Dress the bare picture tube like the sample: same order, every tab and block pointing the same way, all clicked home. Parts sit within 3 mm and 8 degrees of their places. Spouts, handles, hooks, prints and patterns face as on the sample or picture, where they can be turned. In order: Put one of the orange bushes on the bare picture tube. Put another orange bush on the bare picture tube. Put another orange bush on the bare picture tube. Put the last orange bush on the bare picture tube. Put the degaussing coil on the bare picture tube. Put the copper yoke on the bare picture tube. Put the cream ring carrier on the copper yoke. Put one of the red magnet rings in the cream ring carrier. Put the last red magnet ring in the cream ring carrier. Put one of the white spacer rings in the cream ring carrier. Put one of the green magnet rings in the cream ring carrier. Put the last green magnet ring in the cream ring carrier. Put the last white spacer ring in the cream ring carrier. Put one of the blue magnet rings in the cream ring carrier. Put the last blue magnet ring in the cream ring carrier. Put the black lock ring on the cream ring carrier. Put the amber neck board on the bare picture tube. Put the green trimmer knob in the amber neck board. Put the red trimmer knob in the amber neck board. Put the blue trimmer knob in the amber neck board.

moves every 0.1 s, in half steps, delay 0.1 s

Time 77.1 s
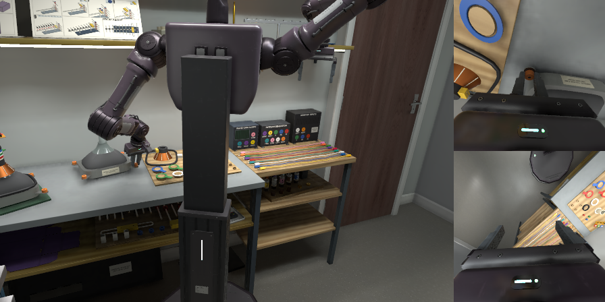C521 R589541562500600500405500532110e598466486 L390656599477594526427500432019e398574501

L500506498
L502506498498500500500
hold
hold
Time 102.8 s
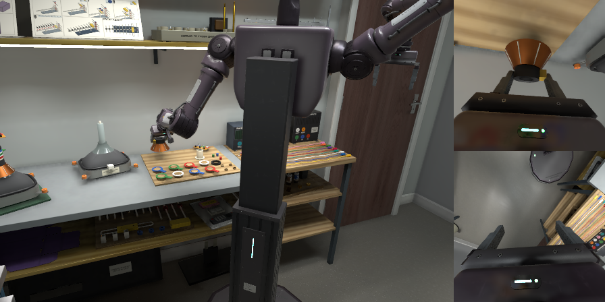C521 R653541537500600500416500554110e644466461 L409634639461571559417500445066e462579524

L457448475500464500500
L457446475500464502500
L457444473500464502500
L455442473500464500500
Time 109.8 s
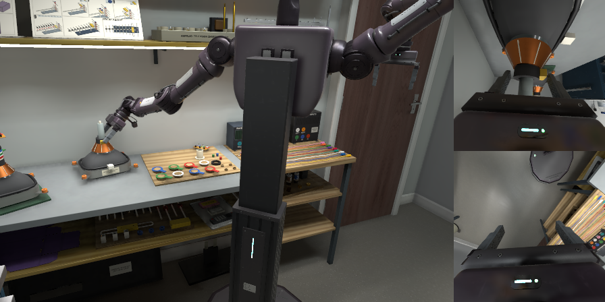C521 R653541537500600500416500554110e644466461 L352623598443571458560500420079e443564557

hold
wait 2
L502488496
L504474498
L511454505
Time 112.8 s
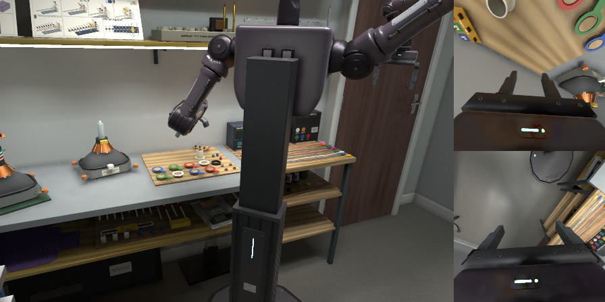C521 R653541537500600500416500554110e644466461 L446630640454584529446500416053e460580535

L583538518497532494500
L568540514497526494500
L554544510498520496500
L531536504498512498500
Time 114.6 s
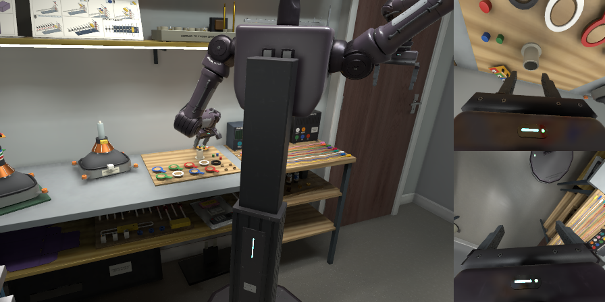C521 R653541537500600500416500554110e644466461 L466645645466587537426500433053e464582538

L498530496e496500504
L500540496e499500508
L500544498e503502508
L500540498502500498500e505502509
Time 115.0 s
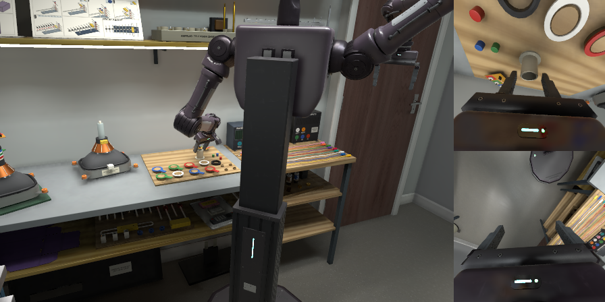C521 R653541537500600500416500554110e644466461 L466654645466587537426500433053e464582539

L498532498e505502507
L500524498500500500500
L500512498
hold
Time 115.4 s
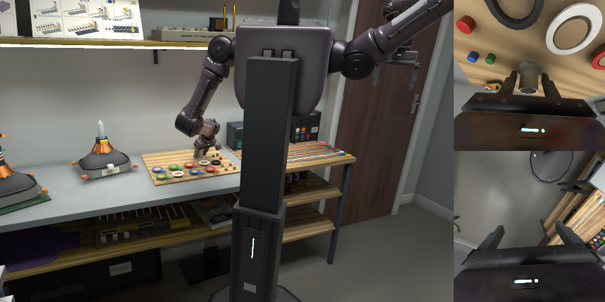C521 R653541537500600500416500554110e644466461 L466659645467587537426500433053e465583541

hold
L500498498500500500460
L500500498500500500460
L500500498500500500460
hold
L500498498500500500460
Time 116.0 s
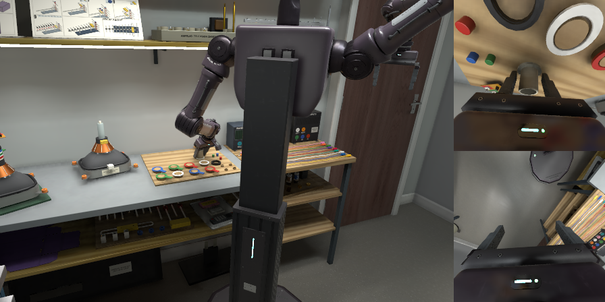C521 R653541537500600500416500554110e644466461 L465659645467587537426500433040e465583541

L498498498500500500464
hold
hold
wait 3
L500488498
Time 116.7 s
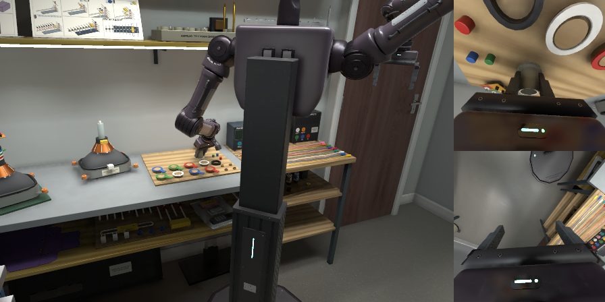C521 R653541537500600500416500554110e644466461 L465659645467587537426500433036e465582541

L500474498
L496456496
L487442493
L464442486500496500500
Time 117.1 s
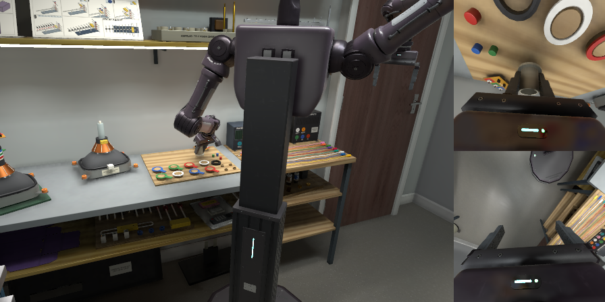C521 R653541537500600500416500554110e644466461 L464650644467587537426500433036e464582537

L441446479500494500500
L422448473500492500500
L412448470500492500500
L408446471500492500500
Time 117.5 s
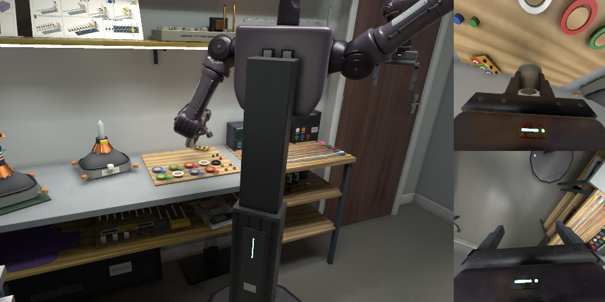C521 R653541536500600500416500554110e644466461 L448638639465587535430500429036e466582529

L408446471500492500500
L408444469500490500500
L408444469500490502500
L408446469500492502500
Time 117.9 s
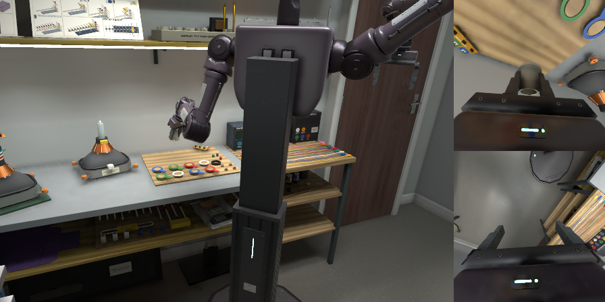C521 R653541537500600500416500554110e644466461 L428626632463587533434501425036e475585528

L405446467500492500500
L407446467500490500500
L408446469500490500500
L408444469500490502500
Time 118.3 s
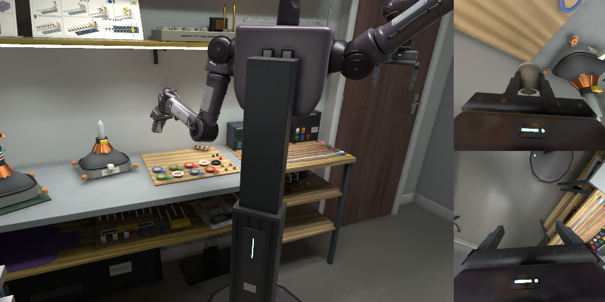C521 R653541537500600500416500554110e644466461 L407615625461587531439501421036e480588539

L407444467500492502500
L407446467500492500500
L408446469500490500500
L412446468500490500500
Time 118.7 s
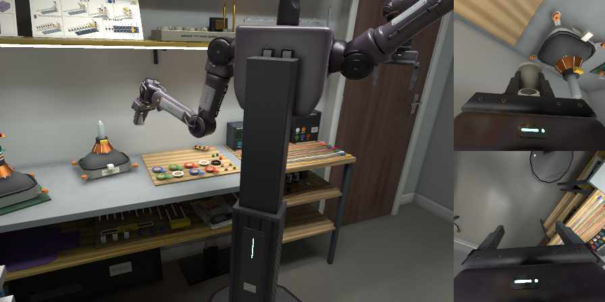C521 R653541537500600500416500554110e644466461 L387603618459587528445501417036e474585552

L416450468500492500500
L417460466500492502500
L419470461500492502500
L422482457500494502500
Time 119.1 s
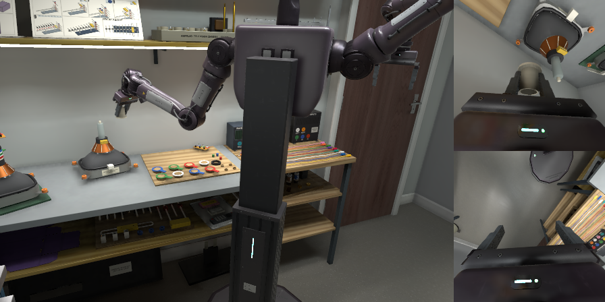C521 R653541537500600500416500554110e644466461 L368594610457587526450501413036e463580557

L426492456500494500500e448472488
L435498459500494500500
L445500464500494502500
L465506474
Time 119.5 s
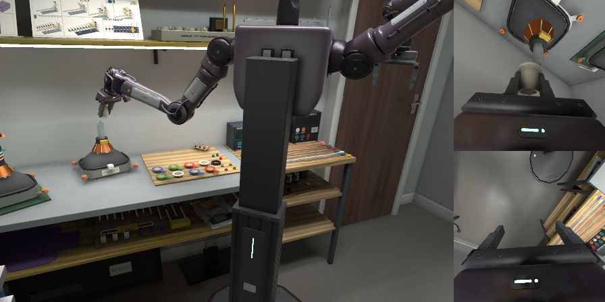C521 R653541537500600500416500554110e644466461 L353594602456587524454501411036e453574555

L482508484500498500500
L495506493
hold
hold
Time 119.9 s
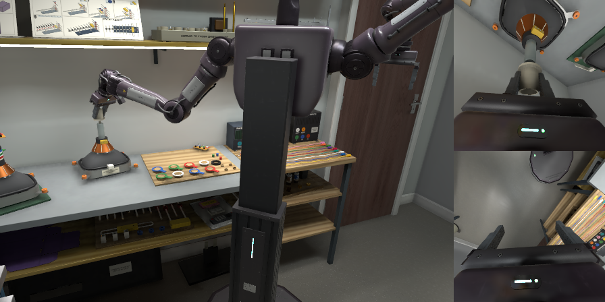C521 R653541537500600500416500554110e644466461 L351595600456587523454501411036e451573554

hold
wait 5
L504496496
hold
hold
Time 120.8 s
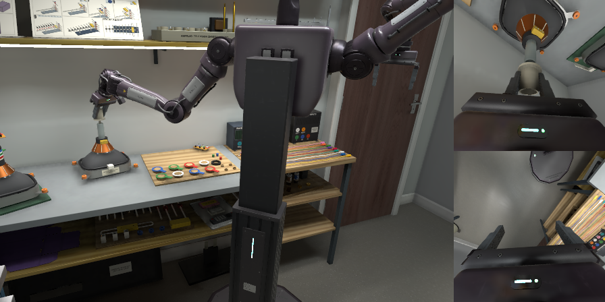C521 R653541537500600500416500554110e644466461 L351595600456587523454501411036e452573554

hold
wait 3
L502506498500500502500
L502514498500500504500
L502520498
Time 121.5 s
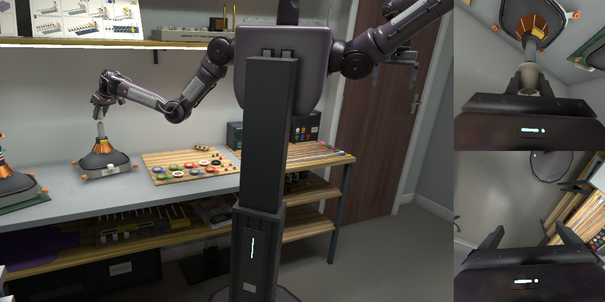C521 R653541537500600500416500554110e644466461 L351597600455586523454500411036e452574552

L502520498
L502522496
L502528496
L502542498
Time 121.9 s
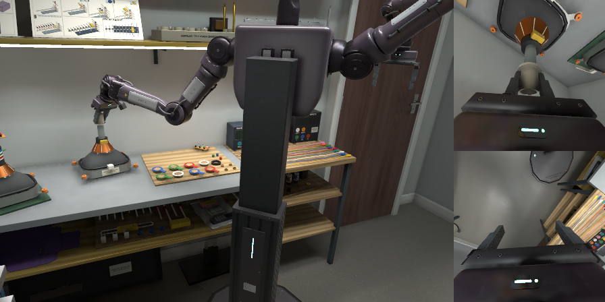C521 R653541537500600500416500554110e644466461 L351603600455586523454500411036e453575550

L502554498
L502554496
L502548496
L502536498
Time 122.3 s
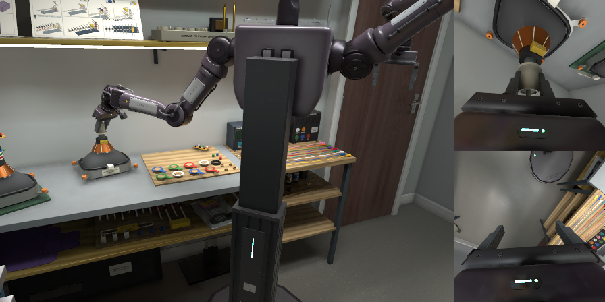C521 R653541537500600500416500554110e644466461 L351614600454586523454500411036e454576547

L502530498
L502536498
L502542498
L502546498
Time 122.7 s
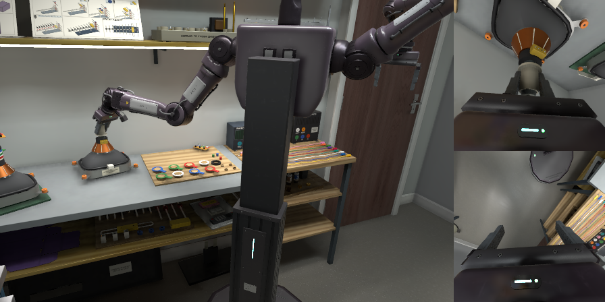C521 R654542536500600501416499554110e645466461 L351615600453585523455500411036e453575546

L502548498
L502536498498500496500
hold
hold
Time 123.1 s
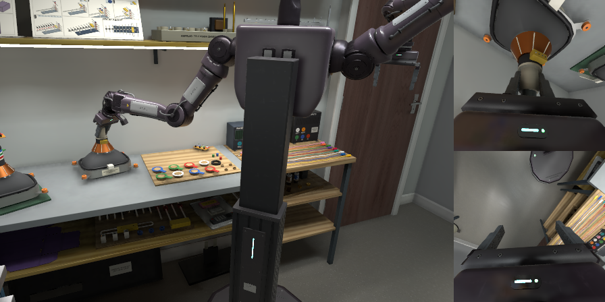C521 R654542536500600501416500554110e644466461 L351618600453585524454500411036e454576546

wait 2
L502530498
L502536498
L502542498
L500548498
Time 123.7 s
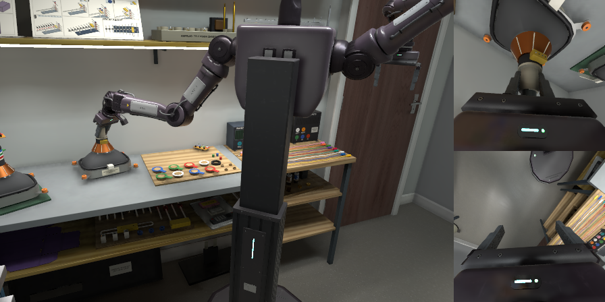C521 R654542536500600501416499554110e644466461 L351618600453585524454500411036e453576546

hold
hold
L502542498
L502536498
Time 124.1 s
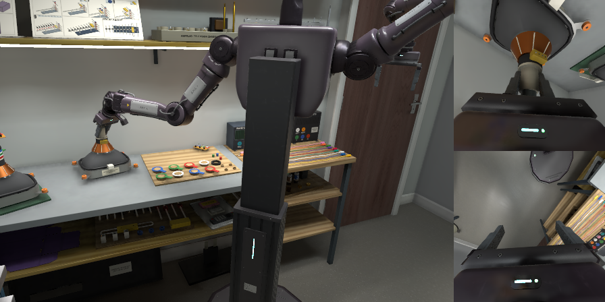C521 R655542536500600501416499554110e645466461 L351618600453585524454500411036e453575546

L502522498
L504508498
L504500498
L504494498
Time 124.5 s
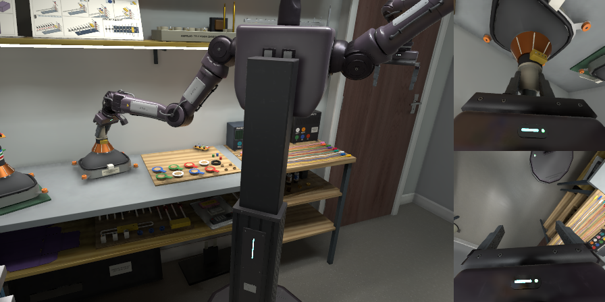C521 R653541537500600500416500554110e644466461 L351618600454585524455500411036e454577546

hold
hold
hold
L504494498498500498512
hold
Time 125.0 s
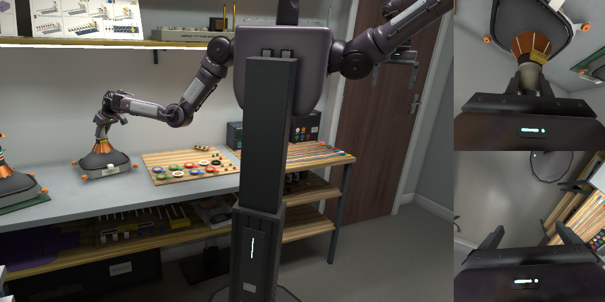C521 R653541537500600500416500554110e644466461 L351618600454586523455500411036e454576546

hold
L504494498500500500500
hold
L502498496
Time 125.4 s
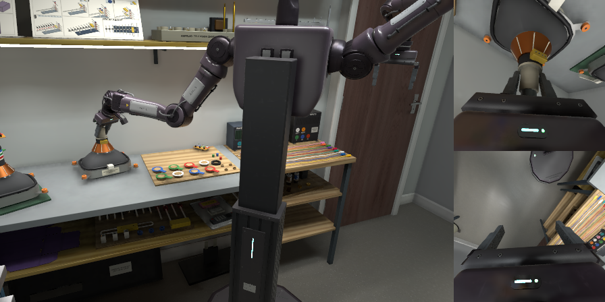C521 R653541537500600500416500554110e644466461 L351618600454586523455500411048e454576546

hold
hold
hold
hold
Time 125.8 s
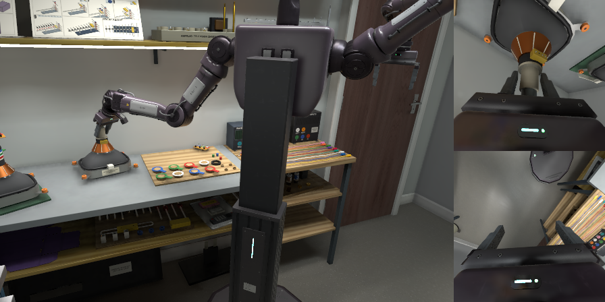C521 R653541537500600500416500554110e644466461 L351618600454586523455500411048e454576546

hold
L502488498
L504476496
L511458493
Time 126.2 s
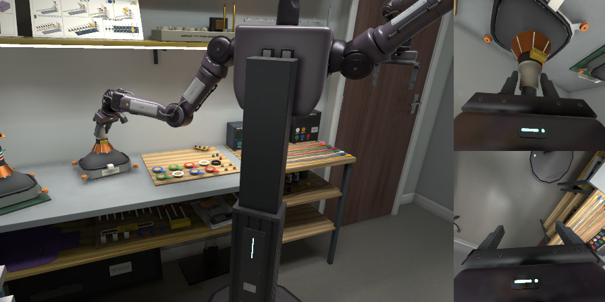C521 R653541537500600500416500554110e644466461 L351615600454586523455500411048e454576546

L519444488
L528430485
L536428484500500500518
L541442491500496500500
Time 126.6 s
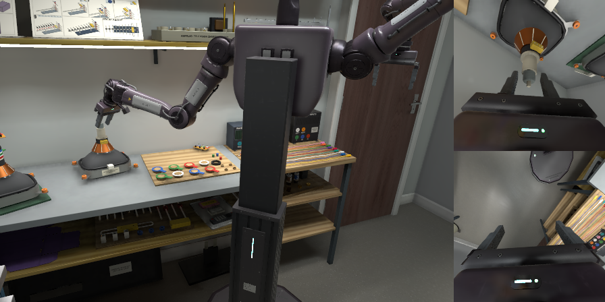C521 R653541537500600500416500554110e644466461 L357601598454586523455500411048e459579550

L548462500500492498500
L566486510500486498500
L581504519500480500500
L591522517500478500500
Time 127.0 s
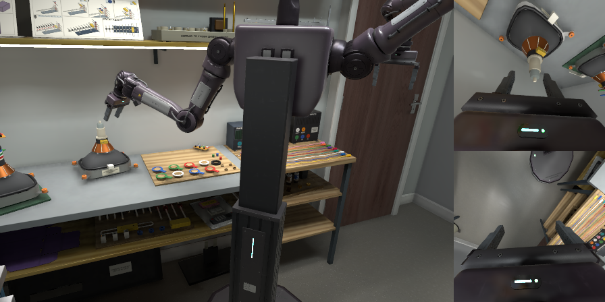C521 R653541537500600500416500554110e644466461 L371597600452586518464500407066e467583548

L592534515500476500500
L590546511500476500500
L586552508500476500500
L584556508502476498500
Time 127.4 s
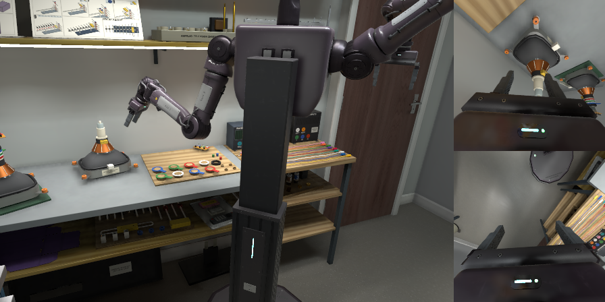C521 R653541537500600500416500554110e644466461 L391607604449586508482499402066e472585531

L586556510502478498500
L586556510500478498500
L586556508500476498500
L586554508500476500500
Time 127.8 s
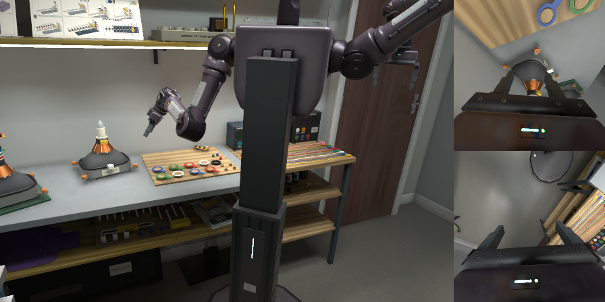C521 R653541537500600500416500554110e644466461 L410619606449586499501499400066e466580521

L588556508500476500500
L586556508502478498500
L586554508502478498500e489502525
L588554510500476498500e496508535
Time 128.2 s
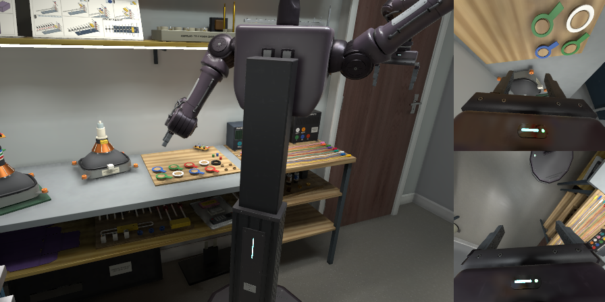C521 R653541537500600500416500554110e644466461 L430632608450586490519500402066e460578523

L588554510500476500500e501510542
L582552508500478500500
L571548508502480498500
L557546505502484498500
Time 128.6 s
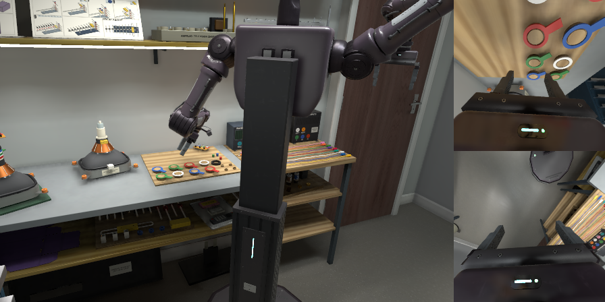C521 R653541537500600500416500554110e644466461 L448644611453586482535500406066e461580532

L541548503500490498500
L522538501500494498500
L508524499
L502512498
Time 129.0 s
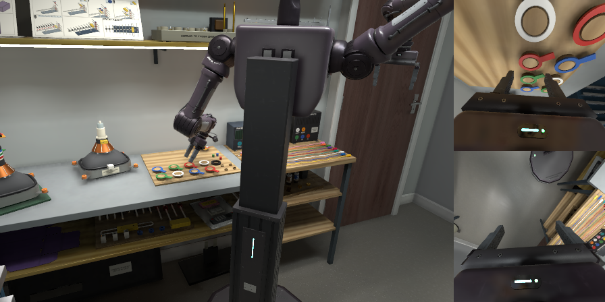C521 R653541537500600500416500554110e644466461 L454652611454586479541499409066e464582537

hold
hold
hold
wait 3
L498500500
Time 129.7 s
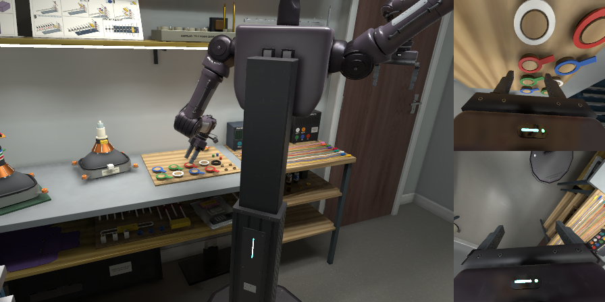C521 R653541537500600500416500554110e644466461 L454653611454587479540499409066e464582537

L496500500
L498500498
hold
hold
L500508498
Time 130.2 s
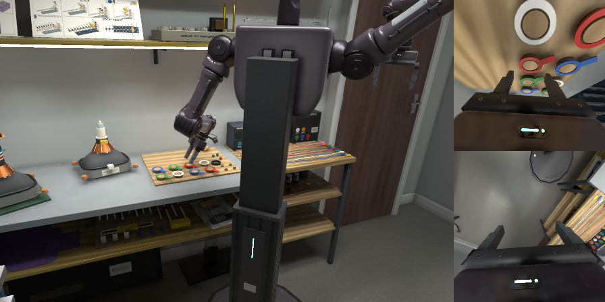C521 R653541537500600500416500554110e644466461 L454653611454587479540499409066e464582537

L500518498502502502500
L500522498
L498520498
L500512498
